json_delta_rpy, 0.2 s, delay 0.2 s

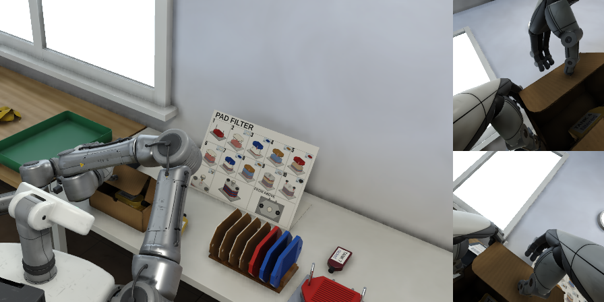R 622 110 195, 70 -7 -71, 71 -7 70, 50, tips 13 19 134, 25 86 135, 7 84 135, -11 84 131. L 684 201 140, 66 -43 -62, -52 34 -79, 67, tips 12 -8 134, 25 -93 135, 6 -90 135, -12 -89 132. Base. Camera -643 -567 1152, 82 21 -53, 29 -95 8

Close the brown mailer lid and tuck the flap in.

{"right": {"position": {"x": -2.4, "y": 1.0, "z": -20.6}, "rotation": {"roll": -0.1, "pitch": -0.2, "yaw": 0.1}, "thumb": {"thumb_x": 0.3, "thumb_y": -1.1, "thumb_z": 0.4}, "index": {"index_x": 0.0, "index_y": -1.2, "index_z": 0.0}}, "left": {"position": {"x": 23.1, "y": 16.0, "z": -4.4}, "rotation": {"roll": 0.8, "pitch": 2.0, "yaw": 4.6}, "grip": 0.57, "thumb": {"thumb_x": 1.0, "thumb_y": -6.6, "thumb_z": 0.0}, "index": {"index_x": 0.5, "index_y": 1.3, "index_z": 0.0}, "middle": {"middle_x": 0.0, "middle_y": 8.1, "middle_z": 0.0}, "ring": {"ring_x": 0.0, "ring_y": 8.5, "ring_z": -0.1}}}
